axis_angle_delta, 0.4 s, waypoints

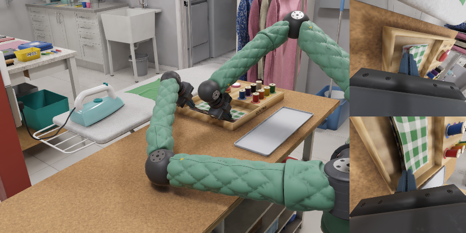R 664 -159 36, -6 -64 -77, -7 -76 64, 2. L 875 -179 38, -5 -64 -77, -7 -76 64, 2. Base. Camera -46 1071 706, 58 -70 -42, -79 -61 -5

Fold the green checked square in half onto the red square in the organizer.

right position: 0.0 0.0 0.0; gripper: 1.4
left position: 0.0 0.0 0.0; gripper: 1.4
base: 0.0 0.0 0.0
